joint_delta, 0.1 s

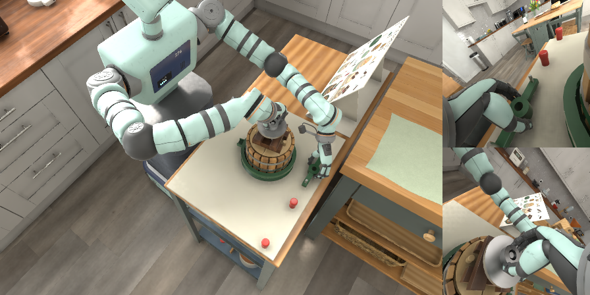R joints 111 44 -81 87 133 -61 1, 525 42 239, 0 1 -100, 21 98 1, 29, tips 13 18 105, 20 60 105, 5 59 106. L joints 68 27 -31 51 87 -70 16, 685 100 31, -15 -27 -95, -88 47 0, 43, tips 12 -11 105, 20 -66 105, 5 -66 105. Torso joints 197. Base. Camera 793 -448 1016, -37 35 -86, 75 65 -6

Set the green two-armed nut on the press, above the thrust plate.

R485496487508479527492486t501517496i499491498m500492497 L499498500496499503496492t500496500i500505500m500505500 T501 B500500500
